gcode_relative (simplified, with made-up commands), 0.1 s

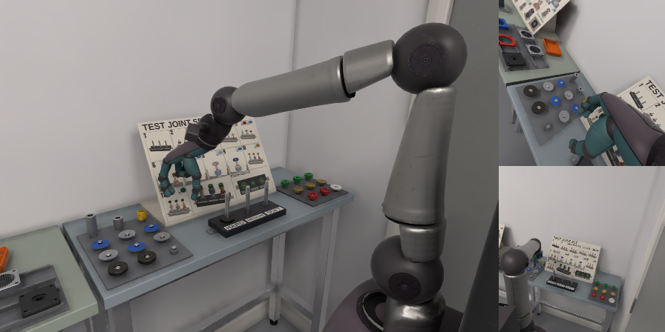R 523 124 131, 0 -1 -100, 95 32 0, 50, tips 15 14 125, 24 79 126, 6 80 125, -10 40 66, -21 39 59. Base. Camera -28 547 428, 61 -73 -32, -76 -64 3

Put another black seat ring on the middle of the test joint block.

G91 G1 X0.1 Y19.6 Z-11.6 A0.0 B0.4 C2.4 S50.3
